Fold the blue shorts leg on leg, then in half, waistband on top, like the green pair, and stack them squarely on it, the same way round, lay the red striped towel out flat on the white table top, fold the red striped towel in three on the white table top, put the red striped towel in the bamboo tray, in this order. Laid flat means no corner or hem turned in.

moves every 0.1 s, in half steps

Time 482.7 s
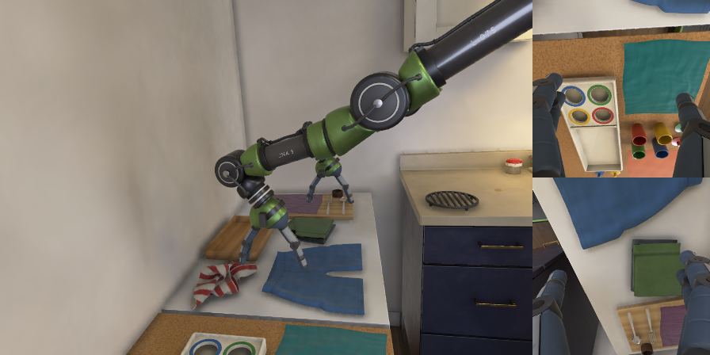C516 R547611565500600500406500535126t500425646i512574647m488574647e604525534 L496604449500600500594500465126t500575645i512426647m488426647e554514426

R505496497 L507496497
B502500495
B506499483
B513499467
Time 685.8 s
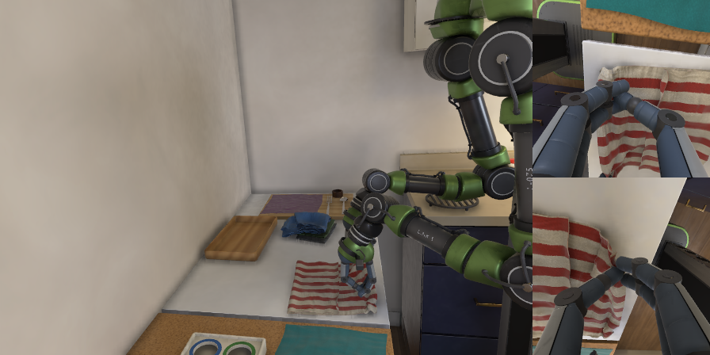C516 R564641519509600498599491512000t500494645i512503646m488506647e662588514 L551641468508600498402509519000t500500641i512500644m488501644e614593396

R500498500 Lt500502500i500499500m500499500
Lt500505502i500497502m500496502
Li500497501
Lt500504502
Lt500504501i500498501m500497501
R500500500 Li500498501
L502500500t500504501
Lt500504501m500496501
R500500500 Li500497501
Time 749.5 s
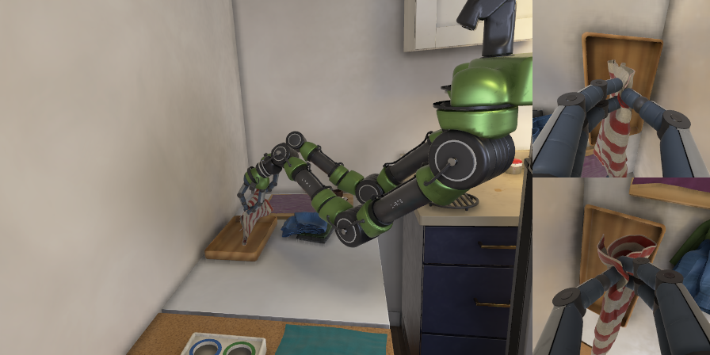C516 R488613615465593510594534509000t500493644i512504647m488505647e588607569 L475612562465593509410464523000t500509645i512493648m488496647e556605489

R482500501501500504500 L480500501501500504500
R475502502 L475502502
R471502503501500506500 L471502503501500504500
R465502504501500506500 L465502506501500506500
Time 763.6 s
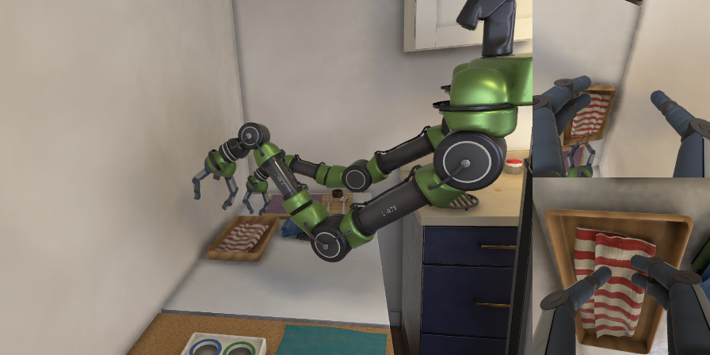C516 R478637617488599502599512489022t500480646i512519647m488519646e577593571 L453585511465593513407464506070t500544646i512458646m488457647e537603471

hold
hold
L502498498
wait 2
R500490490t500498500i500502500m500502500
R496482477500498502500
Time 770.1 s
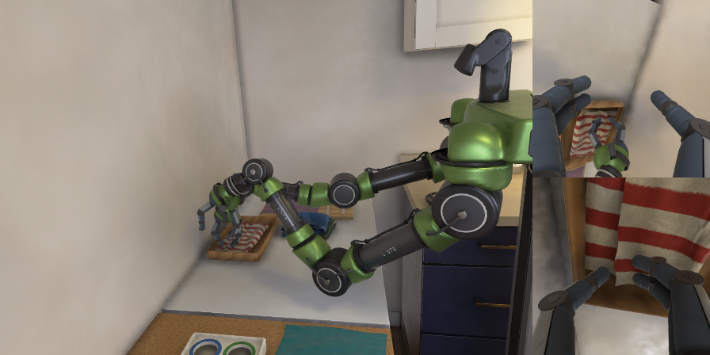C516 R451648568491600501600509498026t500478646i512521647m488521647e559598549 L453610512465593513407464505070t500544646i512458646m488457647e537628471

R504524499
R504518499
hold
R504504499
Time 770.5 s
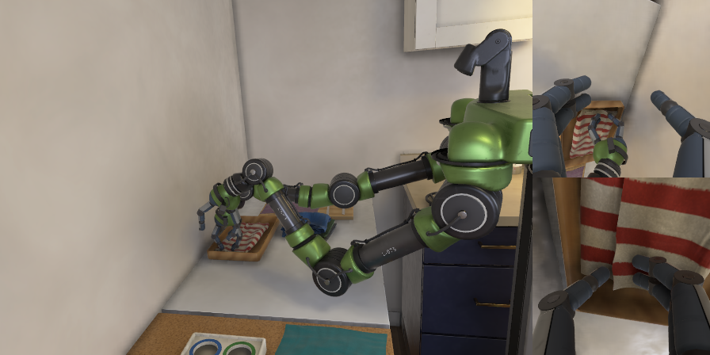C516 R451651568491600501600509498026t500478646i512521647m488521646e559598549 L453609512465593513407464505070t500544646i512458646m488457647e537628471

hold
Ri500500499
hold
Rm500501501
Rt500505500i500496500m500497501
R504502499m500496501
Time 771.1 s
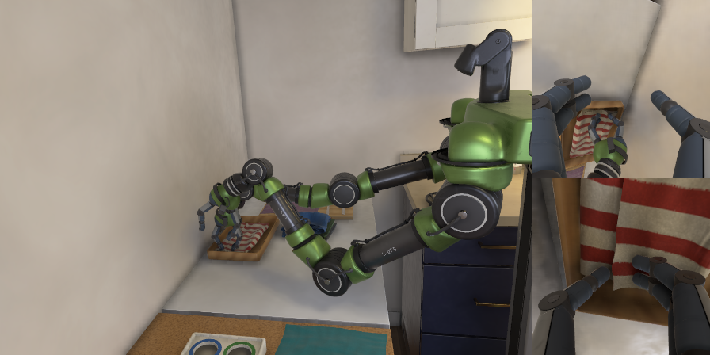C516 R451651568491600501600509498024t500479646i512520646m488520647e558598549 L453610512465593513407464505070t500544646i512458646m488457647e537628471

R506504499t500505500m500495500
Rt500505500i500496500m500495500
R510504500t500505500i500496500m500495500
R512504500t500505500i500496500m500495500
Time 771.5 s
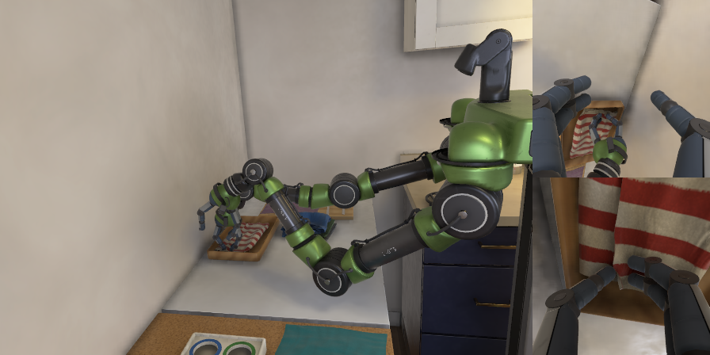C516 R451651568491600501600509498012t500485646i512515646m488514646e559599549 L453609512465593513407464505070t500544646i512458646m488457647e537628471

R512504500t500505500i500496500m500496500
R512502500t500506499i500496500m500496500
R512502500t500506500i500496501m500496501
R512502500t500505500i500496501
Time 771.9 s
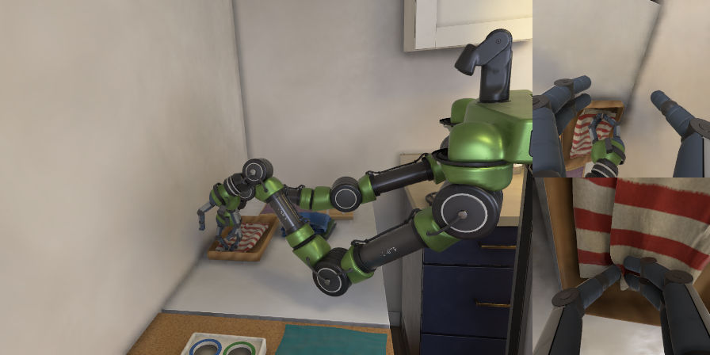C516 R453651568491600501600509498001t500491645i512511646m488509646e560602549 L453610511465593513407464505070t500544646i512458646m488457647e537628471

R512502500t500505500i500495500m500496500
R512502500t500506499i500494499m500495500
R512502500t500502499i500494499m500495500
Ri500494500m500494500
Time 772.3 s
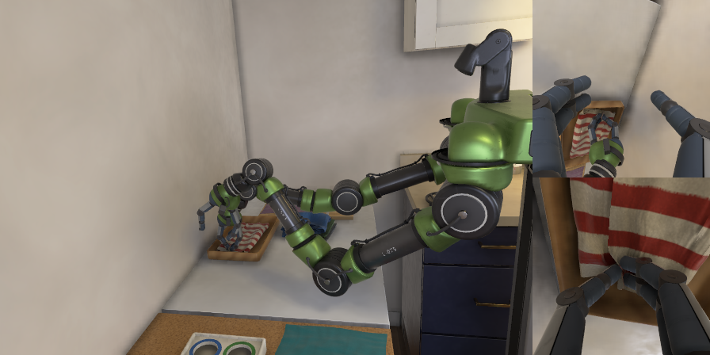C516 R454651568491600501600509498000t500492647i512506647m488506647e561605549 L453610511465593513407464505070t500544646i512458646m488457647e537628471

R508504499i500494499m500494499
Rt500510496i500495498m500495498
R506504499t500522489i500487493m500486493
Rt500532480i500479487m500478487
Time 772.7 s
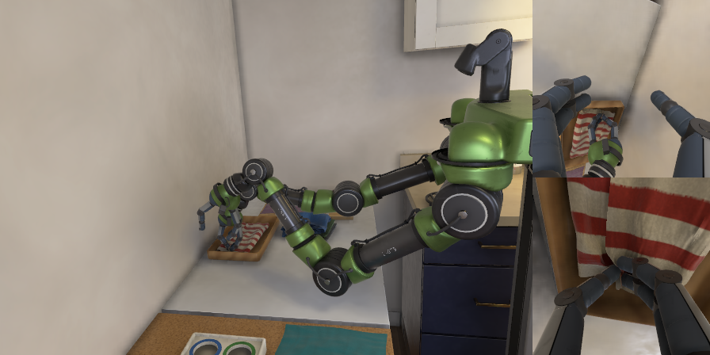C516 R454651568491600501600509498000t500491647i512503647m488504647e561606549 L453609511465593513407464505070t500544646i512458646m488457647e537628471

Rt500534478i500477486m500476485
hold
Rt500532479
Rm500476486
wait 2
R504500499
R502496498
R502492498
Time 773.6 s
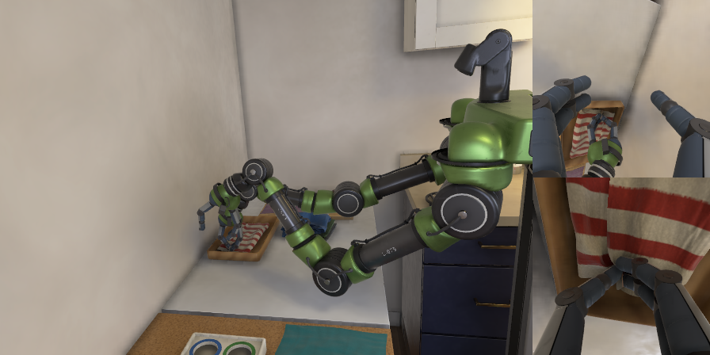C516 R454651568491600501600509498000t500493646i512502646m488504646e561606549 L453610512465593513407464505070t500544646i512458646m488457647e537628471

R502490500
R500488500
R498486502
R496488501500500502500
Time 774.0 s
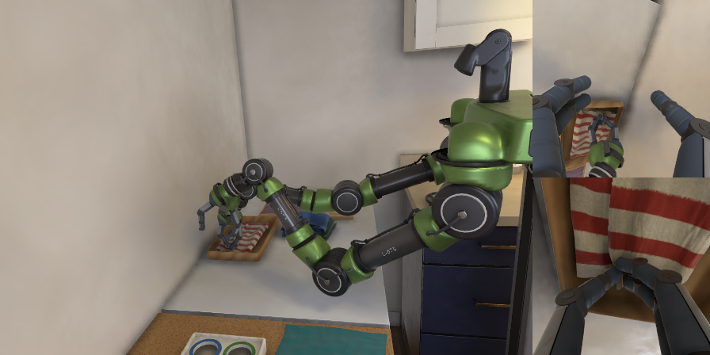C516 R454650568491600501600509498000t500493646i512502646m488504646e561605549 L453610512465593513407464505070t500544646i512458646m488457647e537628471

R493490503499500504500
R489492502499500506500
R487494504
R488496502501500506500
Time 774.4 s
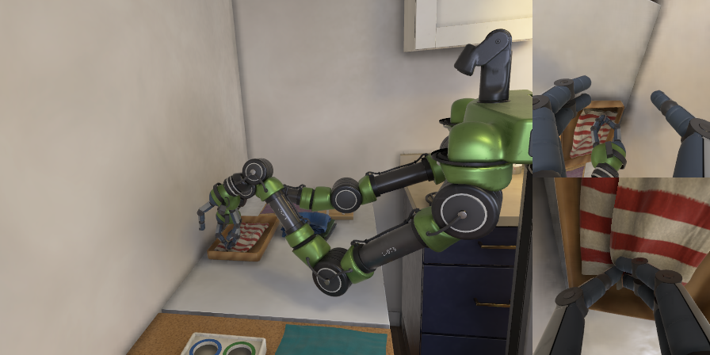C516 R452649569489599500599511498000t500493646i512502646m488504646e560603549 L453610512465593513407464505070t500544646i512458646m488457647e537628471

R489496502501500506500
R491500503501500506500
R491500503501500506500
R493500503501500508500
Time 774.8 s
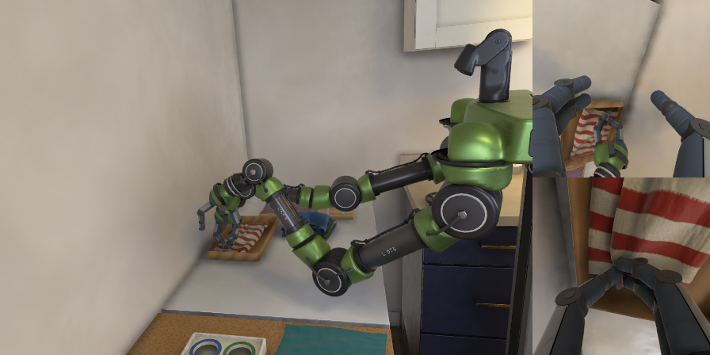C516 R450649570486599501599514498000t500493646i512502646m488504646e560601549 L453610512465593513407464505070t500544646i512458646m488457647e537628471

R494502501
R496502501499500506500
hold
hold
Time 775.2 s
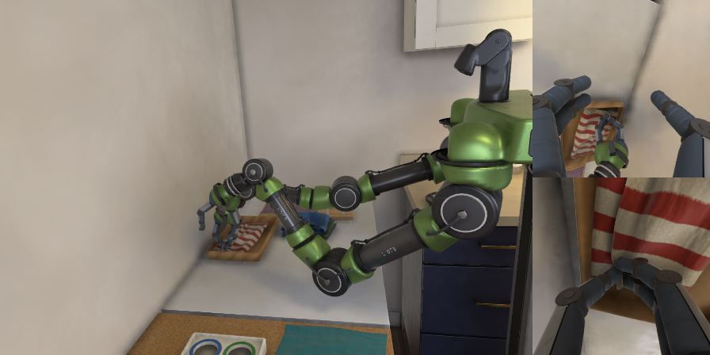C516 R448650570483599500599517498000t500493646i512502646m488504646e560602550 L453610512465593513407464505070t500544646i512458646m488457647e537628471

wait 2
Rt500528482i500482489m500479488
Rt500513491i500495495m500493494
Rt500494499i500510500m500508499
Rt500487500i500515501m500514500
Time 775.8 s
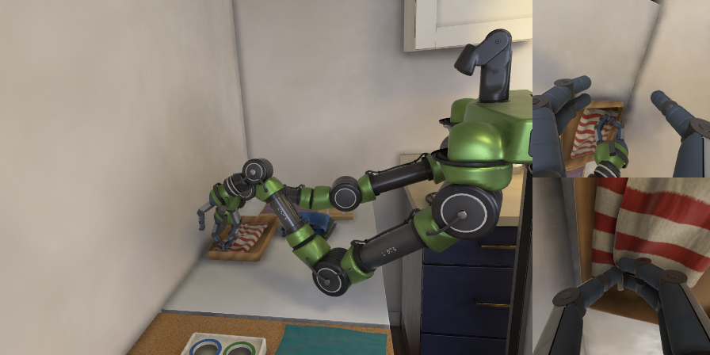C516 R448650570483599500598517498000t500492644i512507645m488507645e560602550 L453610512465593513407464505070t500544646i512458646m488457647e537628471

Rt500485502i500516502m500515502
Rt500491501i500510501m500510501
Ri500503500m500503500
hold
R504500499t500501500i500499500m500499500
hold
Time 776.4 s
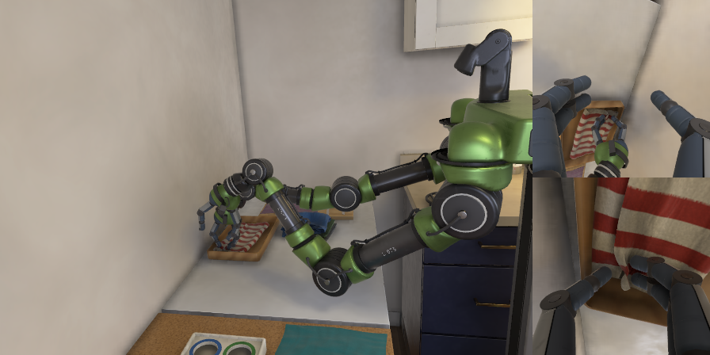C516 R448650570483599500598517498021t500480645i512518646m488518646e560602550 L453610512465593513407464505070t500544646i512458646m488457647e537628471

hold
hold
R504500499
hold
R502500500501500504500
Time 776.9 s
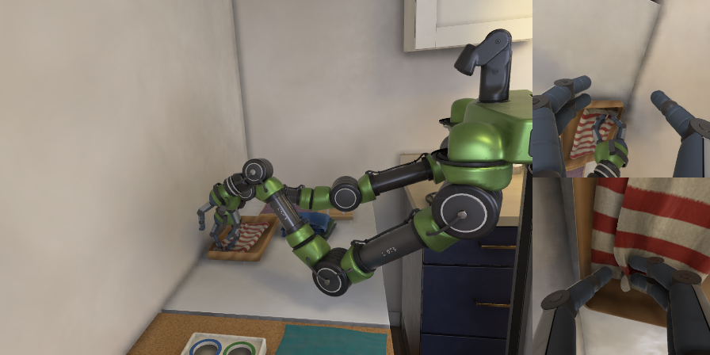C516 R448650570483599500598517498020t500481645i512518646m488518646e560602550 L453610512465593513407464505070t500544646i512458646m488457647e537628471

R504496503500500512500
R506494503500500522500
R508492503501500531500
R508492499500500535500
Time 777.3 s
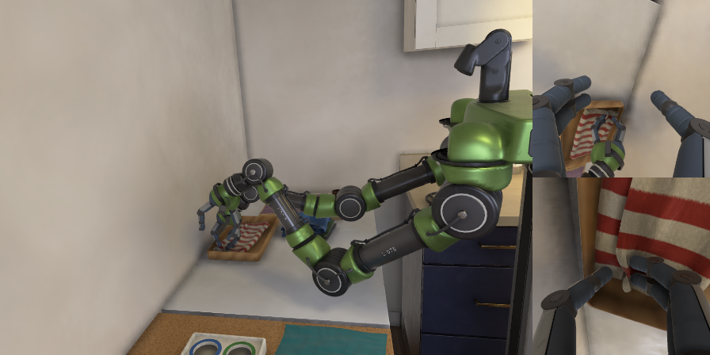C516 R448650570472596501596528498020t500481645i512518646m488518646e564611549 L453610512465593513407464505070t500544646i512458646m488457647e537628471

R509494495502500537500
R507494495502500539500
R505496493502500539500
R503496494500500535500
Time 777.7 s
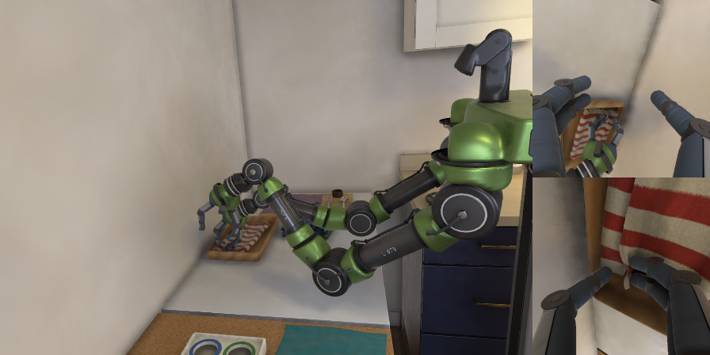C516 R448649570453588502588547498020t500481645i512518646m488518646e571624548 L453610512465593513407464505070t500544646i512458646m488457647e537628471

R499496496499500528500
R494498497
R490500498500500510500
R488500500
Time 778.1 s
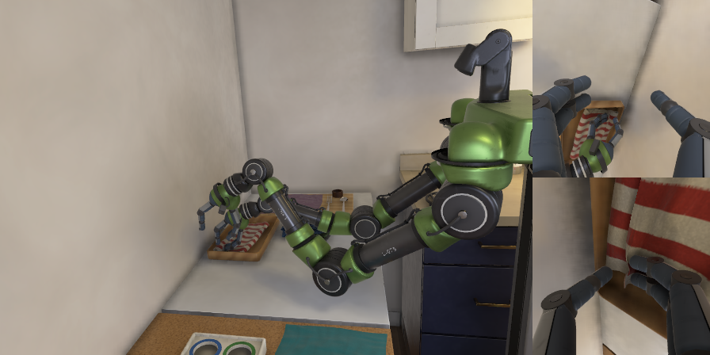C516 R447649569445583502583555498020t500481645i512518646m488518646e575629547 L453610512465593513407464505070t500544646i512458646m488457647e537628471

R488502498
R488502500
R492504501
R496504499
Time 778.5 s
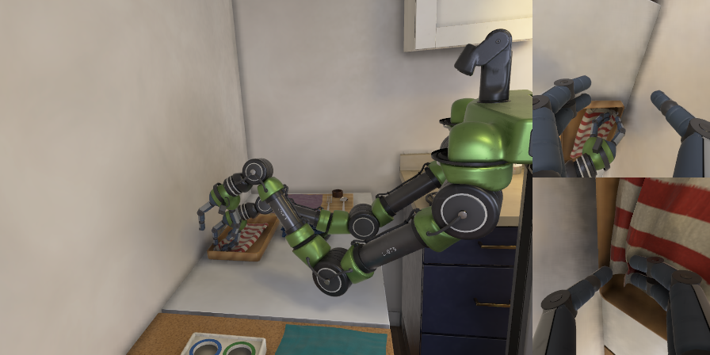C516 R445649569444583502583556498020t500481645i512518646m488518646e574628547 L453610512465593513407464505070t500544646i512458646m488457647e537628471

R498504500
hold
R500498500
R500496500m500501501
R500492500
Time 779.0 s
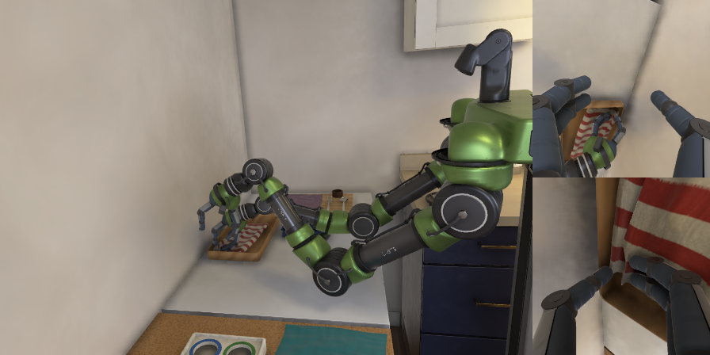C516 R444650569444583502583556498019t500481645i512518646m488517646e573627548 L453610512465593513407464505070t500544646i512458646m488457647e537628471

R496492501t500499500
R492492501
R489494502
R489498502
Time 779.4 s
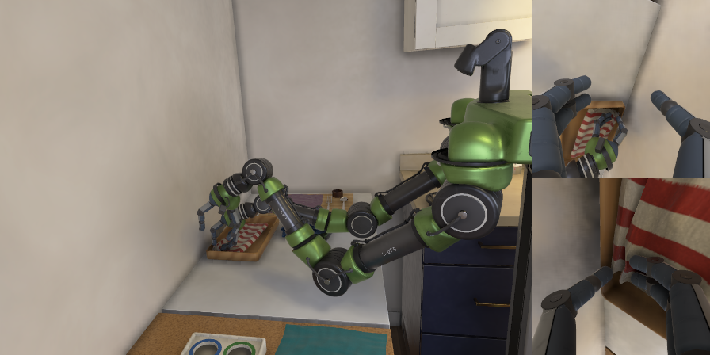C516 R443649570444583502583556498019t500482645i512518646m488518647e572626548 L453610512465593513407464505070t500544646i512458646m488457647e537628471

R491502503
R494506501
R496506501t500498501
hold
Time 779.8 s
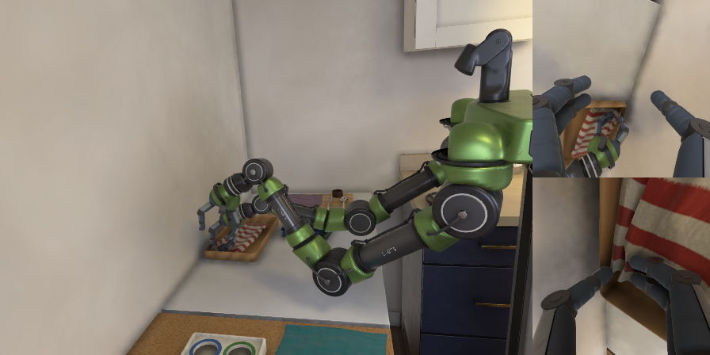C516 R442649570444583502583556498019t500482645i512518646m488518647e571624548 L453609512465593513407464505070t500544646i512458646m488457647e537628471

hold
R502498498m500501500
R502492498
R504484499m500502500
